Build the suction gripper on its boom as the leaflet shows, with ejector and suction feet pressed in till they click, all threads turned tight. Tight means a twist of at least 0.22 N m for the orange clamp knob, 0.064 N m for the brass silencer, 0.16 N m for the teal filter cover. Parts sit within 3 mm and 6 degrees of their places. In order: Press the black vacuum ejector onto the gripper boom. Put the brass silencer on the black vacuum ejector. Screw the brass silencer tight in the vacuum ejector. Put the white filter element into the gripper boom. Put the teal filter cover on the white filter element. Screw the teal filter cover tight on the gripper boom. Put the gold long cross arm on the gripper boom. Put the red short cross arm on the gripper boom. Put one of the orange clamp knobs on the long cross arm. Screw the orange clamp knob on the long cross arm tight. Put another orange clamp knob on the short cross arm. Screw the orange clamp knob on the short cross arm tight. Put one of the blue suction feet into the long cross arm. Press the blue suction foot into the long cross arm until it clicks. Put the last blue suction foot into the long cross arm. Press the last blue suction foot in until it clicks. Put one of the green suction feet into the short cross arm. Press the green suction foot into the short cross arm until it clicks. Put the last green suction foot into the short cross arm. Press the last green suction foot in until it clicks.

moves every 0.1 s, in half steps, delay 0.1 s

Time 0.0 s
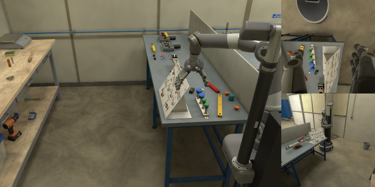C531 R576684586500600500400500497152t500408676i530590678m500590678r470590678e642602514

hold
R500494500
R500480500e500482500
R500464500e500464500
R500454500e500456500
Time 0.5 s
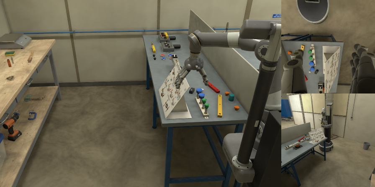C531 R576679586500600500400500497152t500408676i530590678m500590678r470590678e643599514

R500456500e500458500
R500462500e500460500
R500476500e500468500
hold
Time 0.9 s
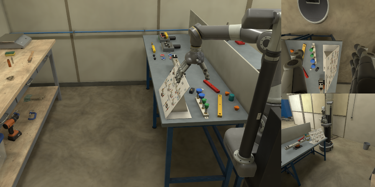C531 R576672586500600500400500497152t500408676i530590678m500590678r470590678e642592514

hold
hold
hold
hold
B500500501
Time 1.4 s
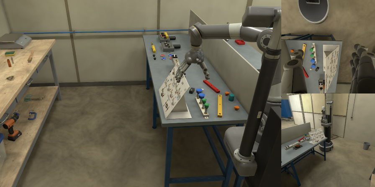C531 R576671586500600500400500497152t500408676i530590678m500590678r470590678e642590514

B500500505
B500500512
R500500498 B500500519
B500500525
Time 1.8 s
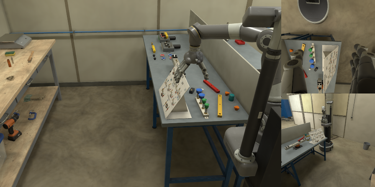C531 R573671584500600500400500494152t500408676i530590678m500590678r470590678e642590514

B500500531
B500500537
R498500500 B500500543
B500500549
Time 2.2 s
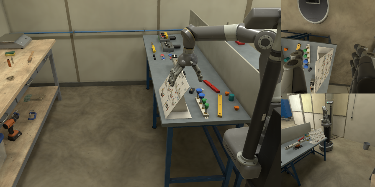C531 R562671575500600500401500484152t500408676i530590678m500590678r470590678e638590513

B500500553
R500500498 B500500558
B500500563
B500500567
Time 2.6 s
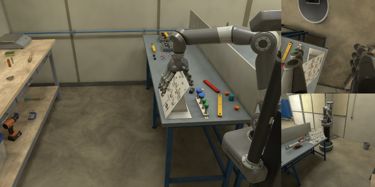C531 R544672555500600500406500465152t500408676i530590678m500590678r470590678e630590508

B500500570
B500500574
B500500577
R500498498 B500500579
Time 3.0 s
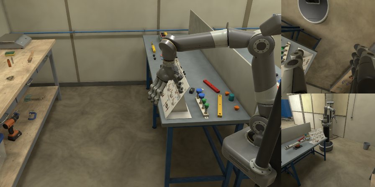C531 R529672528500600500416500445152t500408676i530590678m500590678r470590678e623590502

B500500580
B500500582
R500500500 B500500583
B500500583
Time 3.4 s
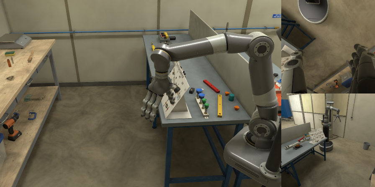C531 R520671495500600500433500426152t500408676i530590678m500590678r470590678e618590493

B500500583
B500500583
B500500581
B500500579
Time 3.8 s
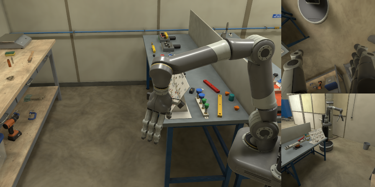C531 R519671464500600500451500413152t500408676i530590678m500590678r470590678e615590486

B500500577
B500500575
B500500572
B500500568
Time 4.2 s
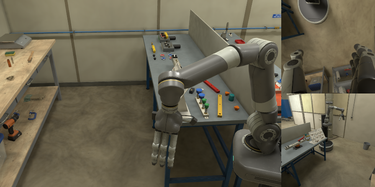C531 R525671433500600500473500404152t500408676i530590678m500590678r470590678e613590476

B500500563
R500500502 B500500559
B500500554
B500500549
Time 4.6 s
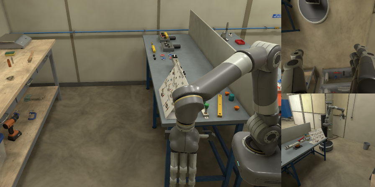C531 R537671406500600500494500400152t500408676i530590678m500590678r470590678e614590467

B500500543
R500500502 B500500538
B500500532
B500500526
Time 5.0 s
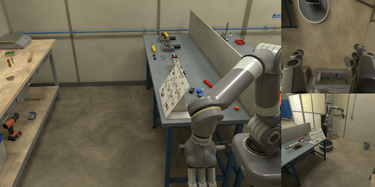C531 R545672394500600500505500400152t500408676i530590678m500590678r470590678e615590463

B500500519
R500498502 B500500513
R497498504
R498500502 B501500501
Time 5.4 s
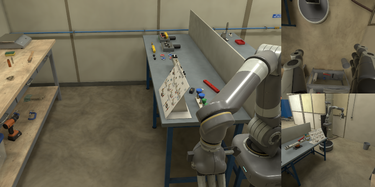C531 R549671389500600500510500400152t500408676i530590678m500590678r470590678e616590460

B505500497
B510500494
B515500491
B520500488
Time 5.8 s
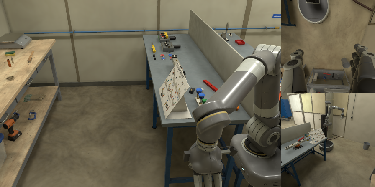C531 R544671390500600500508500400152t500408676i530590678m500590678r470590678e612590460

B525500486
B530500484
B534499481
B538499478
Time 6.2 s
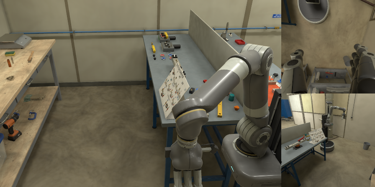C531 R527671394500600500503500400152t500408676i530590678m500590678r470590678e598590462

B543499478
R500500502 B547499476
B550499473
B554498471
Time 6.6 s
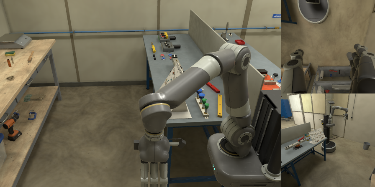C531 R501672403500600500496500400152t500408676i530590678m500590678r470590678e577590465

B557498468
B560498468
B563498467
B566498466
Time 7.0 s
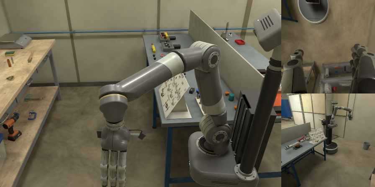C531 R468671418500600500486500401152t500408676i530590678m500590678r470590678e550590471

R498500502 B568498464
B569497462
B570497462
B572497463
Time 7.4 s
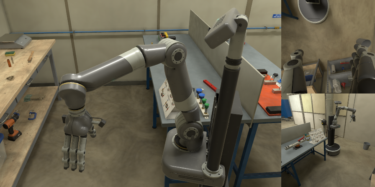C531 R436671436500600500475500403152t500408676i530590678m500590678r470590678e527590479

B573497462
B573497462
B573497462
B573497461
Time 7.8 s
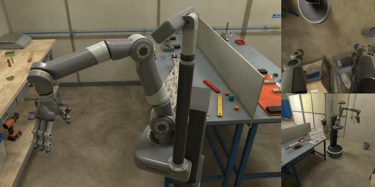C531 R401672462500600500464500407152t500408676i530590678m500590678r470590678e496590493

B573497462
B572497463
B570497463
B568498464
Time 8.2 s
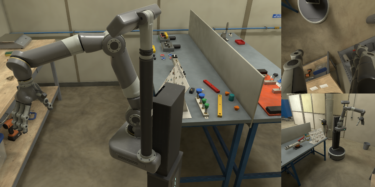C531 R365672495500600500452500412152t500408676i530590678m500590678r470590678e461590516

B566498465
B564498465
B562498466
B559498468
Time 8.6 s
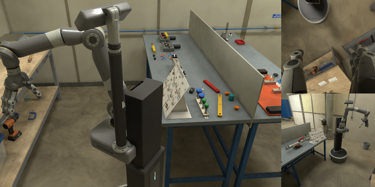C531 R343671521500600500444500417152t500408676i530590678m500590678r470590678e443590530

B556498470
B553498472
B549498474
B545499477
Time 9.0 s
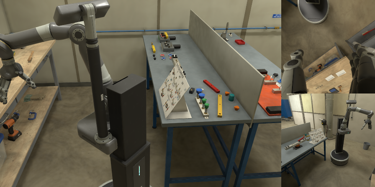C531 R322672552500600500435500424152t500408676i530590678m500590678r470590678e420590553

B541499480
B537499481
B532499483
R502498498 B528499486
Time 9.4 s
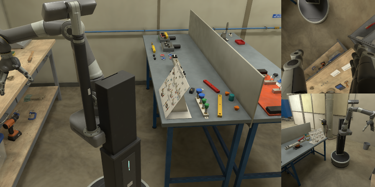C531 R311672572500600500431500428152t500408676i530590678m500590678r470590678e409590567

B523499489
B518499492
R500500498 B513499494
B509500496
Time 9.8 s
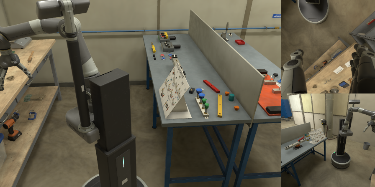C531 R306671581500600500429500430152t500408676i530590678m500590678r470590678e405590573

hold
hold
hold
hold
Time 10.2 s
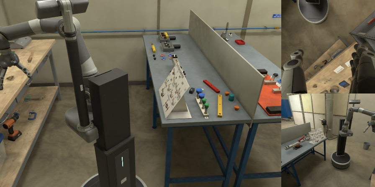C531 R305671582500600500429500430152t500408676i530590678m500590678r470590678e403590574

hold
hold
hold
hold
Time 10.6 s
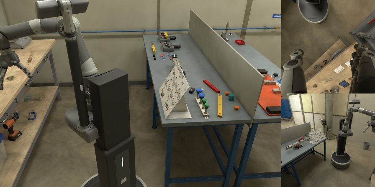C531 R305671582500600500428500430152t500408676i530590678m500590678r470590678e403590575

hold
B501500499
B502500496
B505500491
B508500486
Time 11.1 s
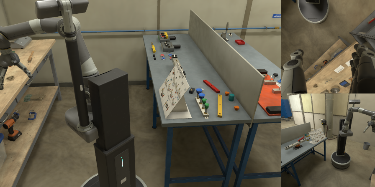C531 R305671584500600500428500431152t500408676i530590678m500590678r470590678e403590576

B512500482
B514500477
R500500502 B517500472
B520499467
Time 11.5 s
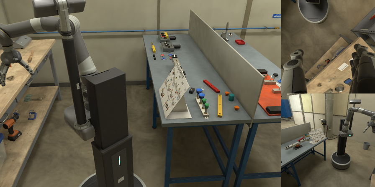C531 R304671597500600500423500436152t500408676i530590678m500590678r470590678e400590583

B522499463
B525499460
R502500500 B528499455
B530499450
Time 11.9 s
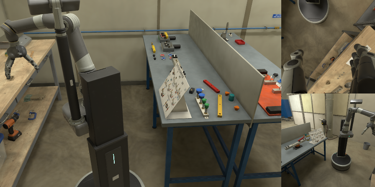C531 R303671618500600500417500444152t500408676i530590678m500590678r470590678e398590592

R501500504 B532498445
B534498441
B536498439
B538498436
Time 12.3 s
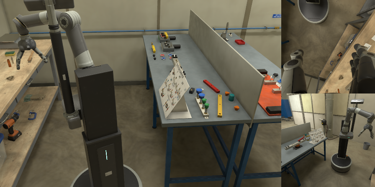C531 R308671656500600500408500461152t500408676i530590678m500590678r470590678e396590615

B540497431
B541497428
B543497427
B545497425
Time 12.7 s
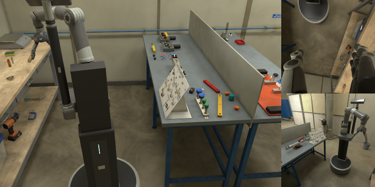C531 R322671696500600500402500482152t500408676i530590678m500590678r470590678e399590637

B546496421
B546496419
R504500501 B547496420
B548496419
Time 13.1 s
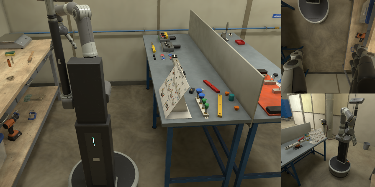C531 R348671736500600500400500507152t500408676i530590678m500590678r470590678e408590661

B549496418
B549496417
B549496416
B549495416
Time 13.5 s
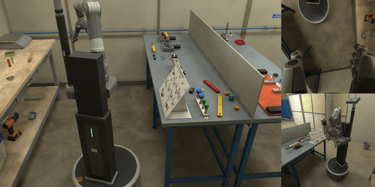C531 R385672771500600500405500532152t500408676i530590678m500590678r470590678e424590683

B549495417
B548496419
B547496421
B546496421
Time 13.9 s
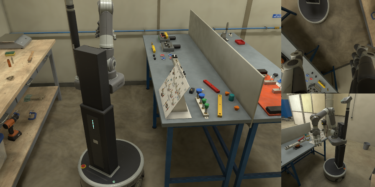C531 R425672793500600500415500553152t500408676i530590678m500590678r470590678e439590696

B546496423
B545496425
B544496428
B542496431
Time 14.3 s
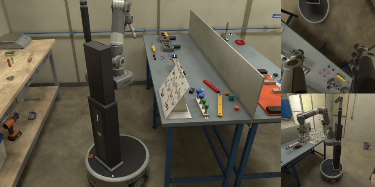C531 R478672806500600500434500575152t500408676i530590678m500590678r470590678e468590710

B540497434
B539497438
B537497440
B535497444
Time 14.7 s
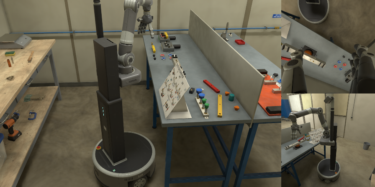C531 R515671806500600500449500586152t500408676i530590678m500590678r470590678e484590713

B533498449
R498498500 B530498454
B528498456
B526498461
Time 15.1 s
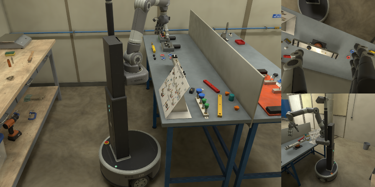C531 R550671800500600500466500594152t500408676i530590678m500590678r470590678e502590714

B523499466
R498500500 B520499471
B518499473
R498500500 B516499477
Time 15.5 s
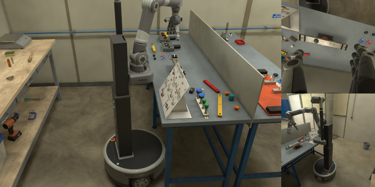C531 R575671791500600500479500598152t500408676i530590678m500590678r470590678e518590712

R500500500 B513499482
R498498502 B509500486
R496498501 B506500490
B504500492
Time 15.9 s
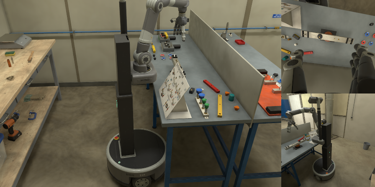C531 R586671787500600500484500599152t500408676i530590678m500590678r470590678e523590711

hold
hold
hold
Ri500501500r500501500 B500500500
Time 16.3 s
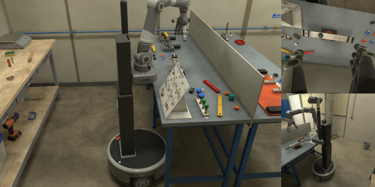C531 R587671786500600500485500599152t500408676i530590678m500590678r470590678e524590711

Ri500508497r500508497
Ri500517491r500517491
Ri500528483r500528483
Ri500523485r500523485
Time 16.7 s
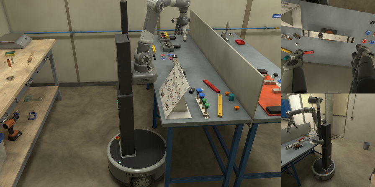C531 R587671786500600500485500599152t500408676i530598675m500590678r470598675e524590711

Ri500517488r500517488
Ri500508493r500508493
hold
Ri500502498r500502498
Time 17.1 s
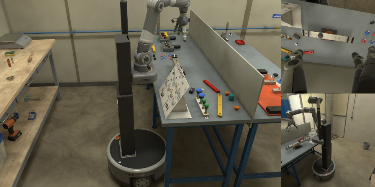C531 R587671786500600500485500599152t500407676i530623659m500590678r470623659e524590711

R501500496500504500500t500506500m500494500
R505504485500514500500t500512500m500488500
R512514470500528500500t500511500m500489500
R519532451500548500500t500510499m500490499
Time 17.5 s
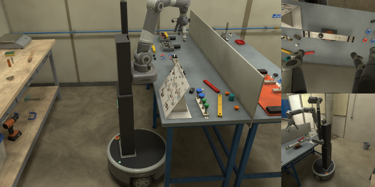C531 R587672785500600500490500599147t500413677i530624657m500583679r470624657e523590711

R527550434500564500500t500508499m500489499
R529560422500574500500t500507500m500489500
R530564416500580500500t500506500m500488500
R530564416500582500500t500507500m500487500
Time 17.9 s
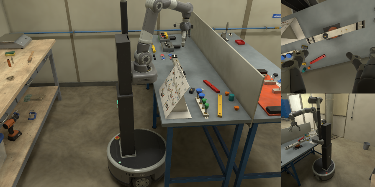C531 R593682771500600500535500594121t500425676i530624657m500569678r470624657e521589708

R529564420500584500500t500507500m500488500
R524562425500584498500t500508499m500488500
R519558430500582498500t500509499m500489500
R517554434500582500500t500509500m500495500
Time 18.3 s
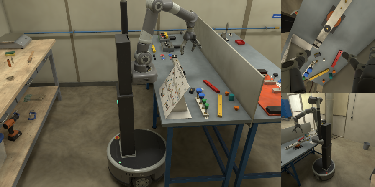C531 R599696754500600500585500553099t500432676i530624657m500555678r470624657e522589705

R514554437500582500500t500509500m500496500
R511554441498582500500t500510500
R506550444498582498500t500510500
R506548448500582498500t500499500m500497500
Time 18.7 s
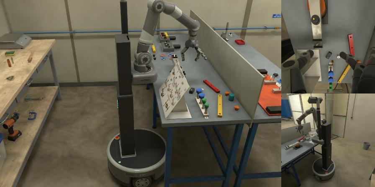C531 R602709739499600500600501492082t500442676i530624657m500548678r470624657e525589705

R503548450500584498500t500506500i500496503m500485498r500496503
R503548450500584500500i500501500m500500501r500501500
R503546452500582500500t500509499i500499501m500493499r500499501
R503546452498582500500t500503500i500502498m500507501r500502498
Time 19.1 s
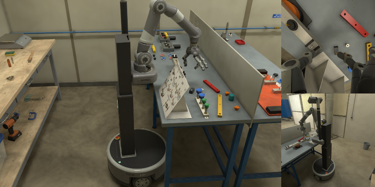C531 R603721727499600500569501427069t500449676i530623658m500541678r470623658e530591704

R503548452498582500500
R503548452500582498500
R503548450500584498500t500499500m500503500
R501546449498584500500
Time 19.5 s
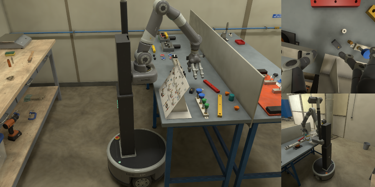C531 R604730717499600500519500402071t500451676i530624657m500546678r470624657e534592705

R503550454498578500500
R503564464498562498500
R501570474500544498500
R501562486500522498500
